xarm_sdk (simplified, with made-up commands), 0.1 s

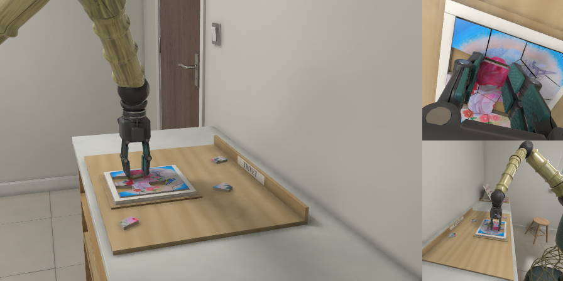R 626 -41 861, 0 0 -100, 100 0 0, 42. Camera 365 -1326 1342, 34 89 -29, 94 -35 2
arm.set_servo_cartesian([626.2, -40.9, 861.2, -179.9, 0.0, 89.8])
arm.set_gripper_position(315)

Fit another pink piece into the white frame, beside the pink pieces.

arm.set_servo_cartesian([626.3, -41.2, 857.3, -179.9, 0.0, 90.1])
arm.set_gripper_position(285)
